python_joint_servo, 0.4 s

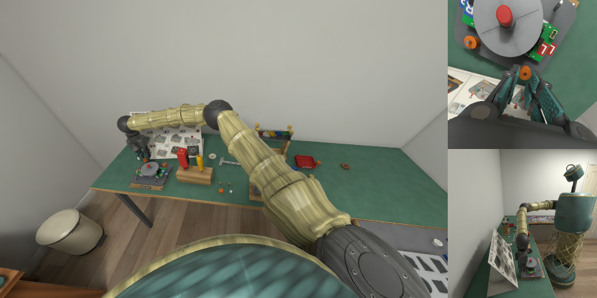R joints 91 4 72 62 -81 -76 78, 877 141 75, 0 -1 -100, 37 93 -1, 21. Torso joints 674. Base. Head -24 44. Camera 125 -34 727, 66 -30 -69, -41 -91 0
arm.servo_j([1.594, 0.074, 1.263, 1.086, -1.406, -1.325, 1.361])
arm.gripper.move(0.021)
torso.move(0.674)
base.move(0.000, 0.000, 0.000)
head.move(-0.426, 0.766)

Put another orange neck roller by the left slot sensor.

arm.servo_j([1.592, 0.073, 1.261, 1.085, -1.406, -1.322, 1.361])
arm.gripper.move(0.000)
